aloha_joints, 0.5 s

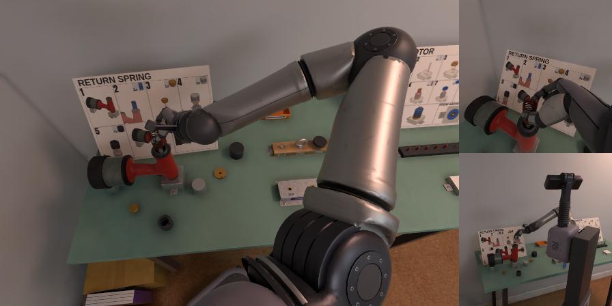R joints 130 58 35 130 28 41 -31, 505 -108 262, 32 60 -73, 88 -47 0, 13, tips 13 21 104, 13 56 105, 6 38 53, -8 35 47. Torso joints 837. Base. Head -37 57. Camera 107 -45 717, 44 -33 -84, -60 -80 0
[2.268, 1.019, 0.612, 2.273, 0.484, 0.718, -0.546, 0.16, 0.013, 0.021, 0.104, 0.013, 0.056, 0.105, 0.006, 0.038, 0.053, -0.008, 0.035, 0.047, 0.837, 0.000, 0.000, 0.000, -0.648, 0.990]

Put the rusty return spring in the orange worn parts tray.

[2.375, 1.204, 0.488, 2.274, 0.490, 0.747, -0.624, 0.00, 0.014, 0.034, 0.100, 0.015, 0.043, 0.101, 0.006, 0.038, 0.053, -0.008, 0.035, 0.048, 0.837, 0.000, 0.000, 0.000, -0.646, 0.989]
